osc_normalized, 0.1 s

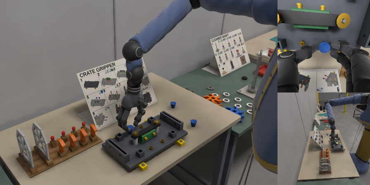R 662 -239 86, 5 6 -100, 50 86 8, 37, tips 0 -31 176, 15 29 178, -15 29 178. Base. Camera 273 826 919, 27 -82 -50, -95 -32 1

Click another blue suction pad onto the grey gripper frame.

[-0.011, -0.029, 0.110, 0.000, 0.000, 0.000, 0.48, 0.000, 0.000, 0.000, 0.000, 0.000, 0.000, 0.000, 0.000, 0.000, 0.000, 0.000, 0.000]
